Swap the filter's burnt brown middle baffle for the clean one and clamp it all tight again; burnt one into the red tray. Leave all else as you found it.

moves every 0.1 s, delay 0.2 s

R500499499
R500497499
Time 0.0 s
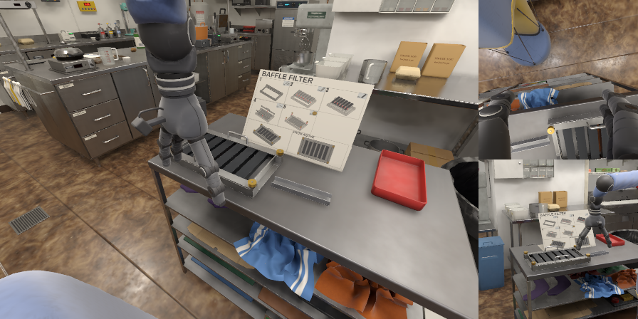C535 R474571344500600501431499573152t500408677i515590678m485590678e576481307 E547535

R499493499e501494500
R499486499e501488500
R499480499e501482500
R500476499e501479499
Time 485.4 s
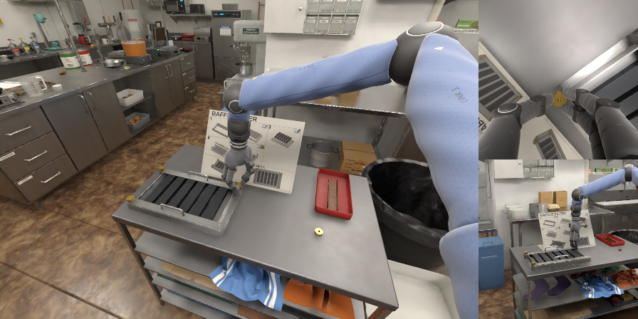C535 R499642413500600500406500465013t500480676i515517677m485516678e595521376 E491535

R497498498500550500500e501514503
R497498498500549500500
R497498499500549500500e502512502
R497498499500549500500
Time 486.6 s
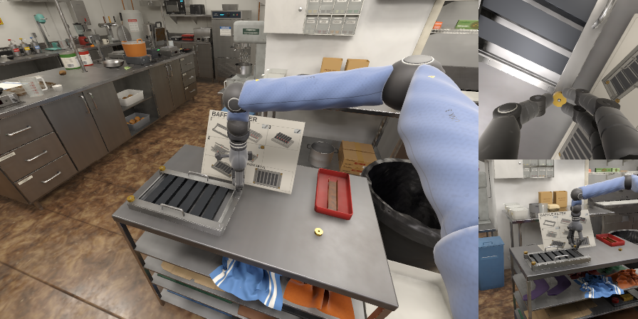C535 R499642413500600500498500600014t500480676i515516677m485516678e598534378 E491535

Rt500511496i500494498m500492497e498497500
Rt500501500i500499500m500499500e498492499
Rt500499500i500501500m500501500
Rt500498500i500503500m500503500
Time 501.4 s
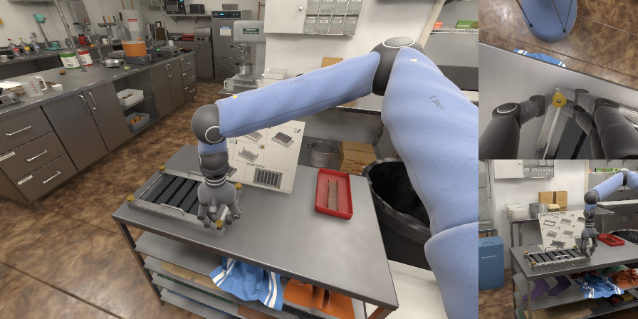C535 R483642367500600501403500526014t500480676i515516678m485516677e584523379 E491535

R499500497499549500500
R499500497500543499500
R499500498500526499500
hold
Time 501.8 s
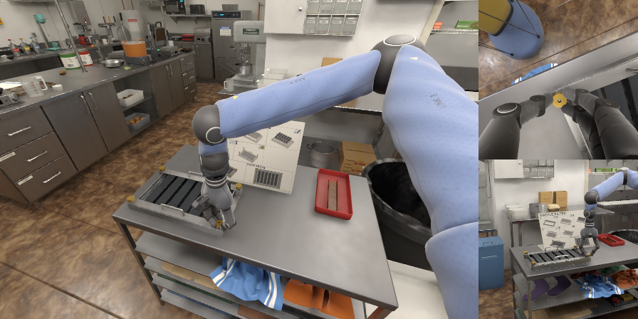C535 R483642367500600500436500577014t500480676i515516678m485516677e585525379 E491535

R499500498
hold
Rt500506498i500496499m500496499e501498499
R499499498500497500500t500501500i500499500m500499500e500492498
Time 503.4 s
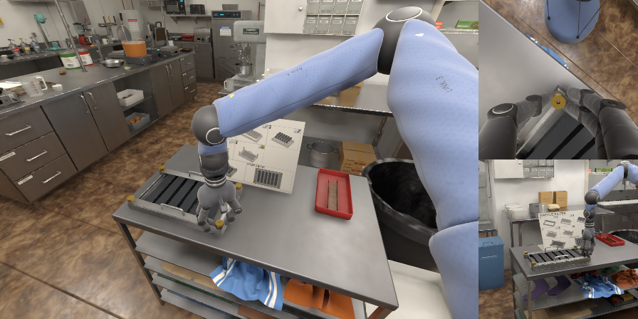C535 R483642366500600500407500463030t500473676i515525678m485526678e581513377 E491535

R499498499500451500500e500500500
R499499499500453501500
R499499499500453501500
R499499499500452500500
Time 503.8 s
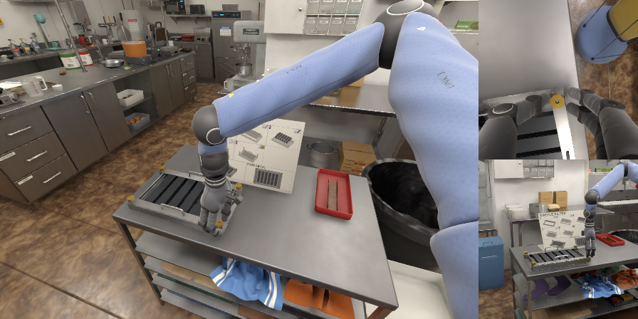C535 R483642367500600500461500408030t500473676i515525678m485526678e581510376 E491535

R499499499500452500500e497492498
R499499499500451501500
R499498499501451501500
R500499499501451501500e498492497
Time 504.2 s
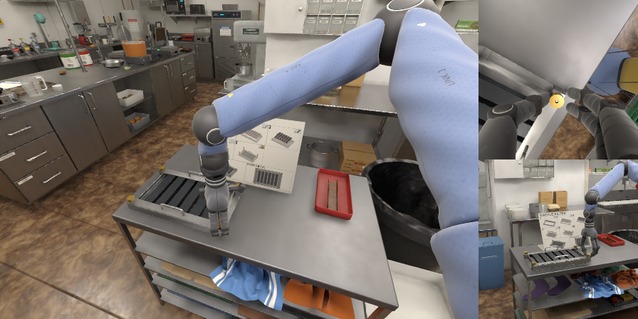C535 R483642367500600500530500405030t500473676i515525678m485526678e580507375 E491535

R500499499500451500500
R500498499500451500500
R499498499500451500500e497492497
R499499499500451501500
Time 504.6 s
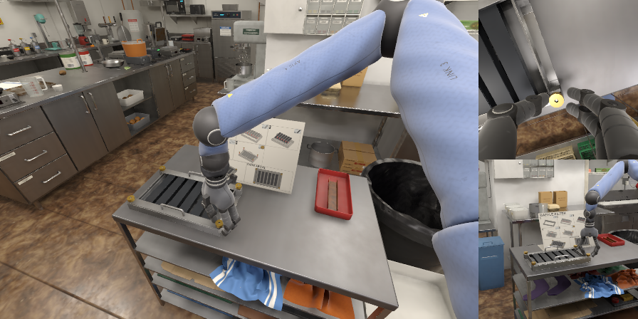C535 R483642367500600500585500448030t500473676i515525678m485526678e578504374 E491535

R499499499500451501500e497490496
R499498499500451501500
R500498499500451500500
R500499499500451500500e496493497
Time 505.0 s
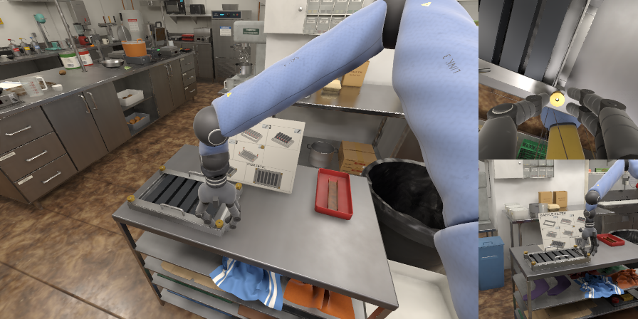C535 R483642367500600500599500516030t500473676i515525678m485526678e576499372 E491535

R499499499500452500500
R499499499500451501500e495491496
R499499499500451501500
R500499499500451500500
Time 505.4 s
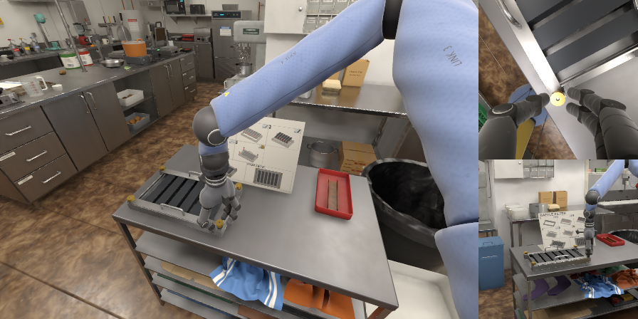C535 R483642367500600500564500577030t500473676i515525678m485526678e573494371 E491535

R500498499500451500500e495491496
R499498499500452501500
R499499499500467501500
R499499499500486500500
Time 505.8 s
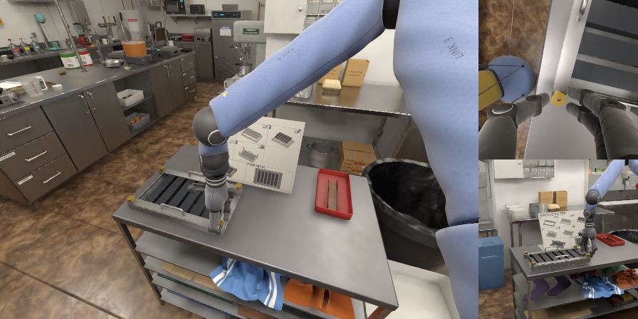C535 R483642367500600500498500600030t500473676i515525678m485526678e571490369 E491535

hold
hold
R498499499t500502500i500497500m500498500
R497499499t500505500i500495500m500496500
R498499499500501500500i500495500
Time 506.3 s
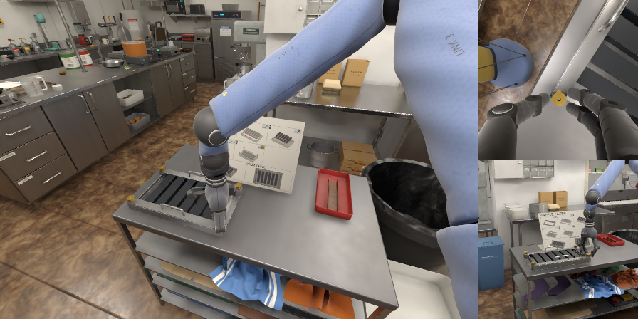C535 R483642367500600500486500599030t500473676i515525678m485526678e570490369 E491535

R499499499500502500500t500505500i500495500m500496500
R499499499500502500500t500501500i500495500m500496500
R499499500500503500500t500499500i500495500m500496500
R499499500500505500500t500499500i500495500m500496500
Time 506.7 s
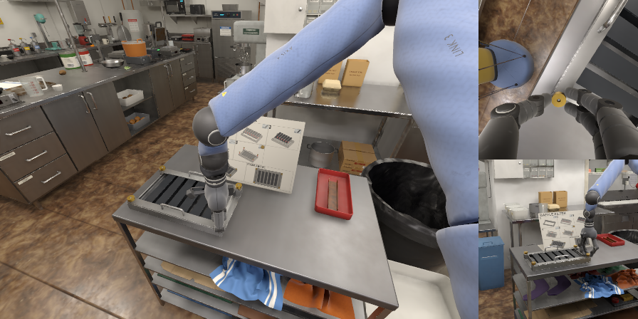C535 R483642367500600500488500599020t500478677i515520678m485521678e570490369 E491535

R499499499501509500500i500498500m500496501e501501501
R499499498501521500500i500500499m500496501
R499499498500534499500i500501500m500495500
R500499499500543499500t500502499i500498499m500498499e507511505
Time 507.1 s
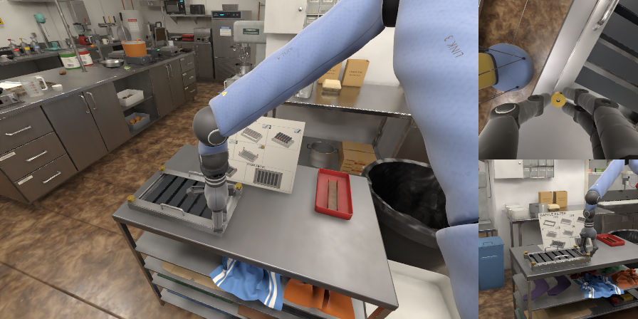C535 R483642367500600500499500600018t500476677i515516679m485517678e570491369 E491535

R500499499500548499500t500506498i500495499m500495498
R499499498500549500500t500510497i500491498m500493497e508511504
R499499498500550500500t500512496i500490497m500491497
R499499498500549499500m500491496
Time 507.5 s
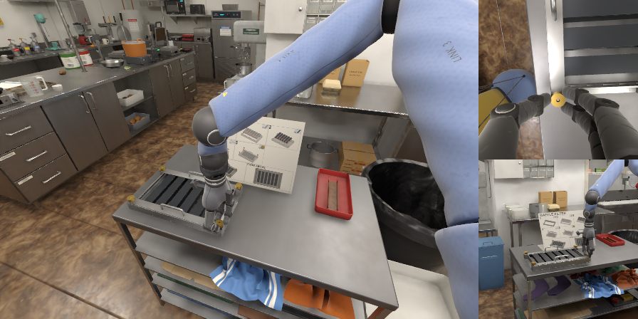C535 R483642367500600500558500581016t500477676i515516678m485516678e573495371 E491535

R499499499500550499500t500512496i500490496e506513505
R499499499500549499500t500511496
R499499498500550500500m500492497e507511504
R499499498500550500500
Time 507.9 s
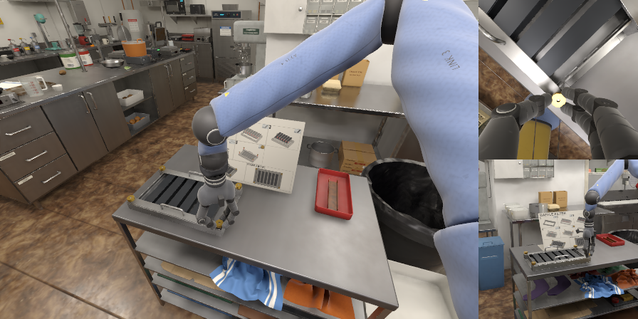C535 R483642367500600500597500523014t500478676i515515678m485515678e575499373 E491535

R499498498500550499500
R499499498500550499500e505512504
R499499498500549499500
R499498498500550499500
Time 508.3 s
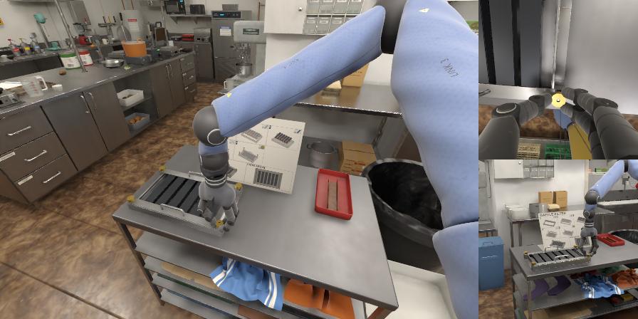C535 R483642367500600500592500461014t500478676i515515678m485515678e577503374 E491535

R499499498500550499500e505511503
R499499498500550499500
R499498498500549499500
R499499498500549499500e505512504
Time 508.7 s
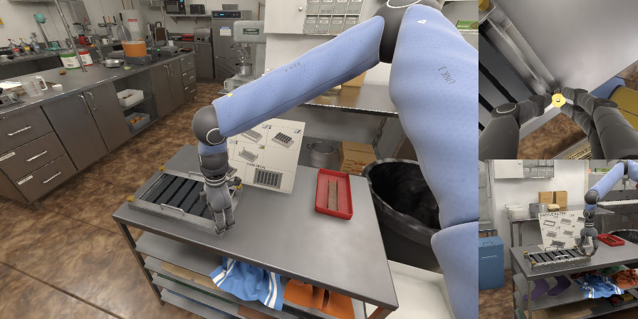C535 R483642367500600500535500406014t500478676i515515678m485514678e579508375 E491535

R499499498500550500500
R499498498500550500500e504509502
R499499498500549499500
R499499498500549499500
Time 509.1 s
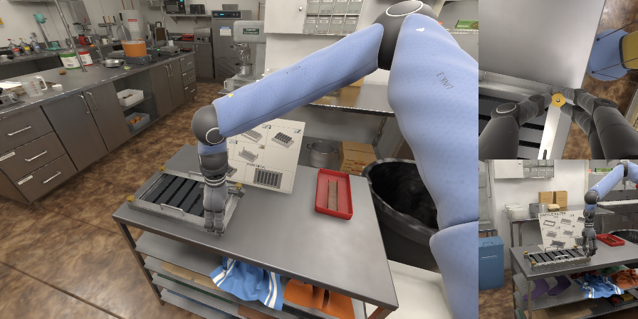C535 R483642367499600500465500406014t500478676i515514678m485514678e581512377 E491535

R499498498500549499500e504510502
R499499498500550500500
R499499498500550500500e505510502
R499498498500550499500
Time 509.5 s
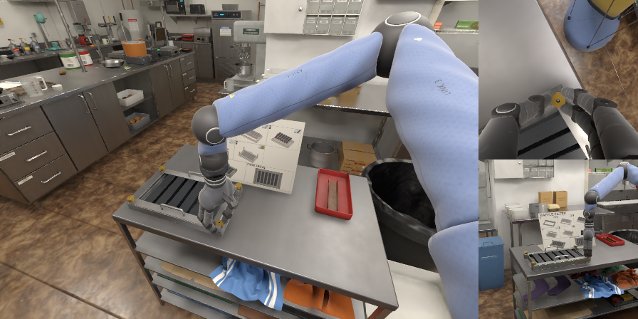C535 R483642367500600500412500452014t500478676i515514678m485514678e582516377 E491535

R498498498500550499500e501508502
R498499498500550499500
R499498498500550500500
R499498498500549500500e506511502
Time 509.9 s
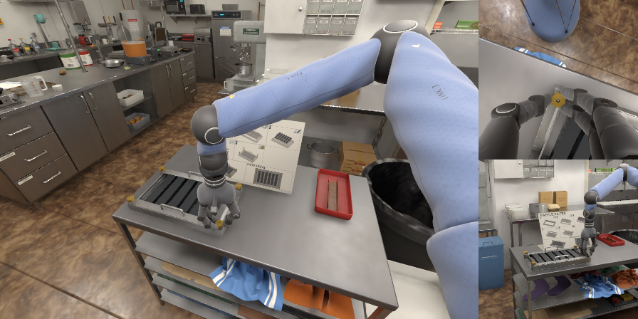C535 R483642367500600500403500522014t500478676i515514678m485514678e583519378 E491535

R498499497500549500500
R498499497500543499500e500505501
R498498498500526499500
R498498498
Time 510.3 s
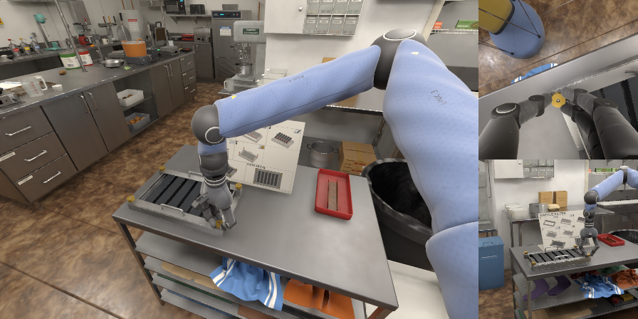C535 R483642367500600500441500581014t500478676i515514678m485515678e584523379 E491535

R498498498500501500500
hold
hold
R499498498500496500500t500508498i500494498m500495499e501497499
